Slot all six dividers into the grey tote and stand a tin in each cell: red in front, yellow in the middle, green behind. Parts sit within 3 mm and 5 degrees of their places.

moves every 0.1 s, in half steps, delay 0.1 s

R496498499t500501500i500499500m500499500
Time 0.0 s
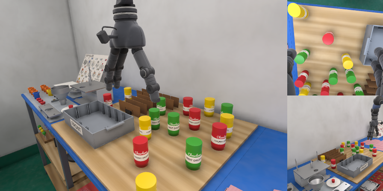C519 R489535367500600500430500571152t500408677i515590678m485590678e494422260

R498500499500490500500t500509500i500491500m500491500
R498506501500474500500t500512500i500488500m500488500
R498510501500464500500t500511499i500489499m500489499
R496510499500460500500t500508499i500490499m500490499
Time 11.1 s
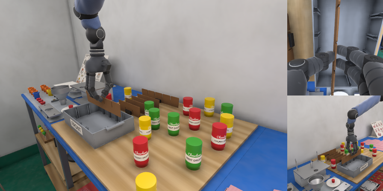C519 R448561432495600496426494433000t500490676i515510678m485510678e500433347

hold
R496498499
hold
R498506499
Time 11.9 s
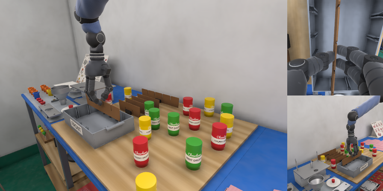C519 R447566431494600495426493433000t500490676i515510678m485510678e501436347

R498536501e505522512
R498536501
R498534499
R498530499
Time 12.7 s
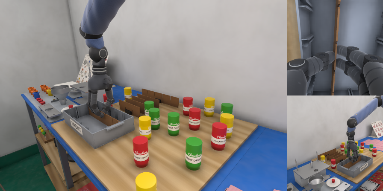C519 R447580431494600495426492433000t500490676i515510677m485510678e503445351

R498502501t500511495i500492496m500491496
Rt500504499i500497499m500497499
Rt500499500i500501500m500501500
Rt500498500i500502500m500502500
R496502499t500496500i500503500m500503500
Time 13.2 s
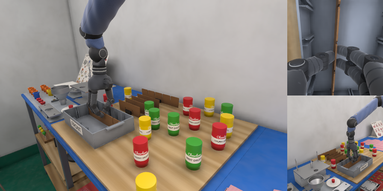C519 R447580431494600496426493433000t500489676i515511678m485511678e503445352

Rt500496500i500504500m500504500
Rt500494500i500505500m500505500
hold
R498494501
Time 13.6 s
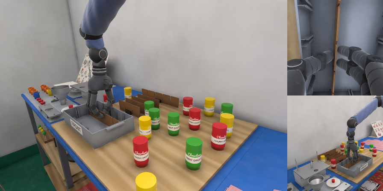C519 R447580431494600496426492433008t500484676i515515678m485515678e503446352

R498478501
R501458504
R514442515
R531440530e485462495
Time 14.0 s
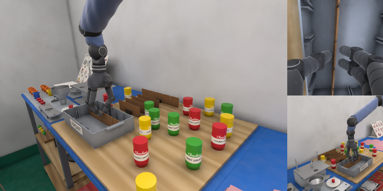C519 R447577431494600496426492433013t500481676i515517678m485517678e503443350

R550460548
R566482566
R573498570
R574500572501500498500
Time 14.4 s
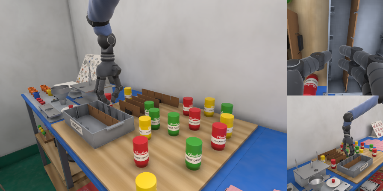C519 R456567439494600495426492433013t500481676i515517678m485517678e500438351

R573500570e482508540
R573500570e479508544
R573502570e479516548
R573504570e478522552
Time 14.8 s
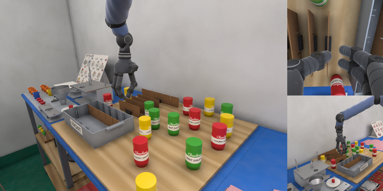C519 R475568457493600495426492433013t500481676i515517678m485517678e496440360

R576506569e475524555
R573506570e470528560
R573506570
R575506570
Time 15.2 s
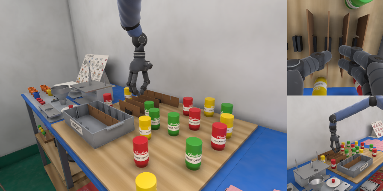C519 R491570472493600495427491433013t500481676i515517678m485517678e491444372

R572506567502500494500
R568508566
R561506560
R550506550
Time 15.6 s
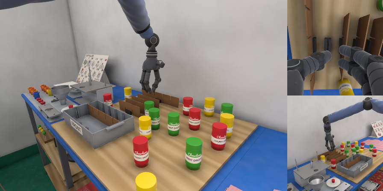C519 R508571487494600495426492433013t500481676i515517678m485517678e481453387

R535504536
R520500523
R508498509
hold
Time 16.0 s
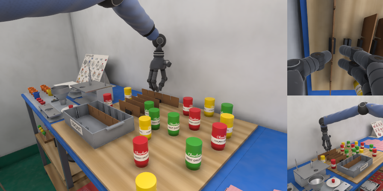C519 R517573495494600495426493433013t500481676i515517678m485517678e472462399

R499498498
hold
R498500499
R496510499
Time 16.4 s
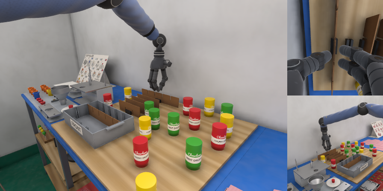C519 R517573496495600495426493433013t500481676i515517678m485517678e472462399

R496522499
R497528497
R497530497t500504500i500497500m500496500
R498524499i500496500
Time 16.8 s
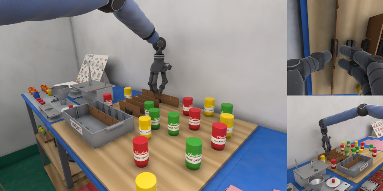C519 R517578495495600495426493433013t500481676i515517678m485517678e472465399

R498514499t500504500m500496500
R496504499t500505500i500496500m500495500
R497500497i500496500
Rt500504500i500496500m500495500
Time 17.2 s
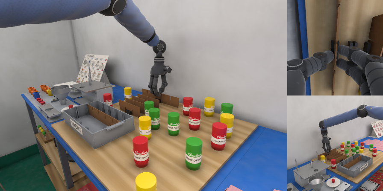C519 R517581496495600495426493433004t500486676i515513678m485513678e473467400

Rt500499500i500496500m500501500
Rt500502499i500499499m500498499
Rt500508496i500495497m500494497
R496486499t500515494i500492496m500489496
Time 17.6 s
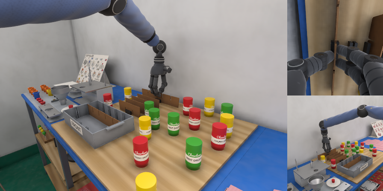C519 R517581496495600496426494433001t500487677i515510678m485511678e473467399

R496462499t500515493i500490496m500488495
R493432494
R487408488
R469406470i500490496
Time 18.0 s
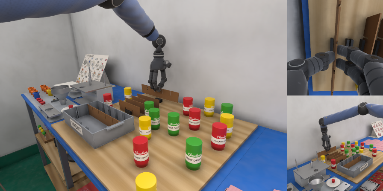C519 R517571495496600496426494433000t500490676i515510677m485510678e473462398

R447424448
R430446433499502502500e546428422
R422462426e547442420
R416476425e544456423
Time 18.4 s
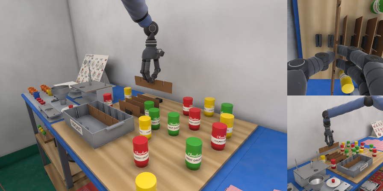C519 R505556484496600496426495433000t500490676i515510677m485510678e480443384

R414488424e540470430
R412494424
R414498424
R414502424
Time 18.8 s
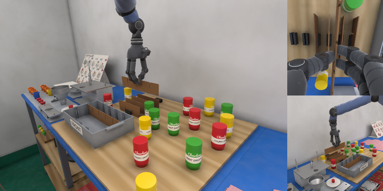C519 R487553468497600497426495433000t500490676i515510677m485510678e489434366

R414506424e527496452
R414508424e521496458
R412510424e520500462
R414512424
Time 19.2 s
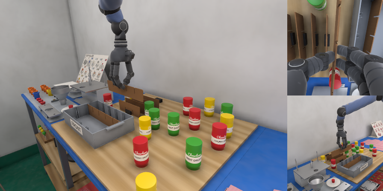C519 R469554451496600497426495433000t500490676i515510677m485510678e495431354

R414514426
R416516425
R416518425498498501500e512506481
R421518430e508504488
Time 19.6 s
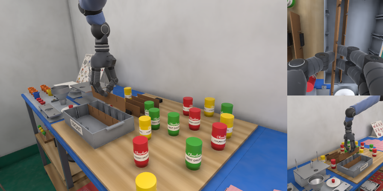C519 R451558434496600497426495433000t500490676i515510677m485510678e499432347

R430514441
R443512454
R462508468
R476504482
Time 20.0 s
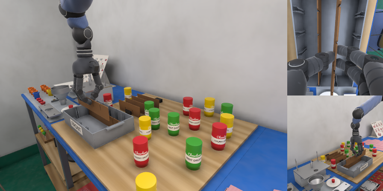C519 R437561423496600496427495432000t500490676i515510677m485510678e500432345

R488502492
hold
hold
hold
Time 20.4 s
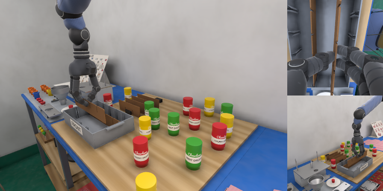C519 R436561421496600496426494432000t500490676i515510677m485510678e501433345

hold
hold
R498496501
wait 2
R498498501
hold
R498500501
R498512501
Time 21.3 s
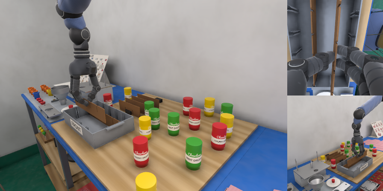C519 R436561421496600496427494432000t500490676i515510677m485510678e501433345

R498526501499498502500
R498536501
R499538502e507524511
R498538499
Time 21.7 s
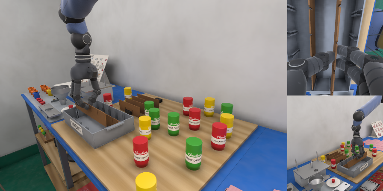C519 R436566421494600495427493432000t500490676i515510677m485510678e502437346

R496538499
R496536501
R498534501
R498528499
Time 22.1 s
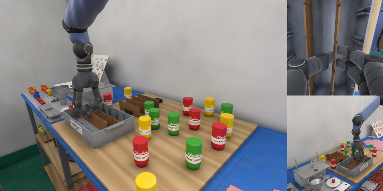C519 R436574421494600495427493432000t500490676i515510677m485510678e503443350

R498518499
R498508501
hold
hold
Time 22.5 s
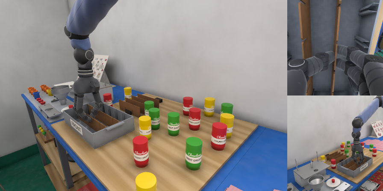C519 R436580421494600495427493432000t500490676i515510677m485510678e504446351

Rt500510496i500492497m500491496
R498500499t500503499i500497499m500497499
Rt500499500i500501500m500501500
Rt500498500i500502500m500502500
Rt500497500i500503500m500503500
Rt500496500i500504500m500504500
Rt500495500i500505500m500505500
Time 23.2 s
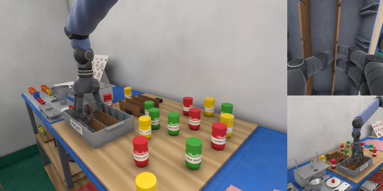C519 R436580421495600496427493432002t500487676i515512677m485512678e504446351

Rt500496500
R498494501
R498476501
R499454504t500499500e494468486
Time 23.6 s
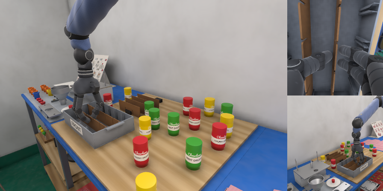C519 R436580421495600496427493432011t500483676i515517677m485516678e504446351

R516440517e491458483
R535440536
R559464555
R571490569
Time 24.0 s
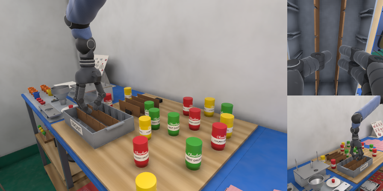C519 R440569425495600496427493432013t500482676i515517678m485517678e502438348

R580506576e493510523
R578510574501502498500e489508528
R577508571
R573510570
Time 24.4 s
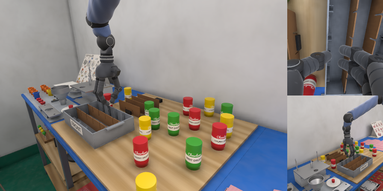C519 R457569441494600495427492432013t500481676i515517678m485517678e500439352

R567512562
R557512553
R539508539501502496500
R524504524
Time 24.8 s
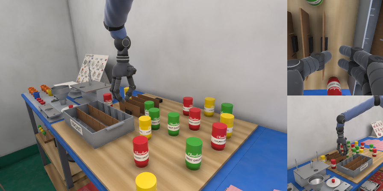C519 R471571453494600495427492432013t500481676i515517678m485517678e498443359

R509500511
hold
hold
R498510501e501508504
